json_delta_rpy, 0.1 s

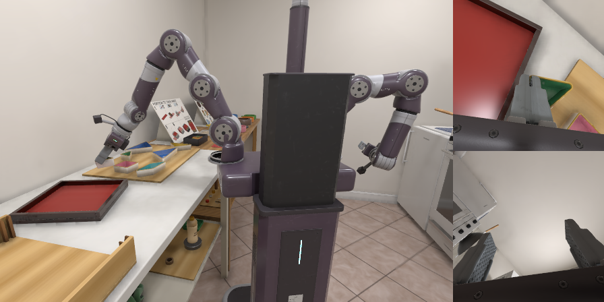R 192 -495 88, 88 -47 -9, 46 77 44, 94. L 129 648 107, -4 63 -78, 98 18 10, 2. Base. Camera -769 286 382, 95 -12 -27, -12 -99 0

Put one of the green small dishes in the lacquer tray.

{"left": {"position": {"x": -6.8, "y": -4.4, "z": -1.1}, "rotation": {"roll": 1.2, "pitch": 0.2, "yaw": 3.7}, "grip": 0.00}}
